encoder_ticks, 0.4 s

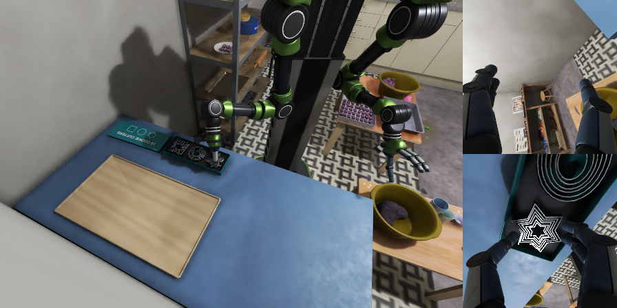R joints 69 -16 126 39 -95 115, 250 -463 841, 1 1 -100, -100 -8 -1, 68, tips 0 -43 145, 12 42 146, -12 42 147. L joints 9 -35 140 0 -73 -1, 421 274 941, 94 14 -32, -31 -5 -95, 126, tips 0 75 145, 12 -74 147, -12 -74 147. Torso joints 614. Base. Camera 869 -416 1612, -64 3 -77, 2 100 1
2828,1865,3478,2487,970,3360,68,0,-43,145,12,42,146,-12,42,147,2153,1648,3641,2053,1213,2040,126,0,75,145,12,-74,147,-12,-74,147,614,0,0,2048

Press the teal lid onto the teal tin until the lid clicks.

2827,1875,3506,2490,940,3384,68,0,-43,145,12,42,146,-12,41,147,2153,1648,3641,2053,1214,2039,126,0,75,145,12,-74,147,-12,-74,147,614,0,0,2048
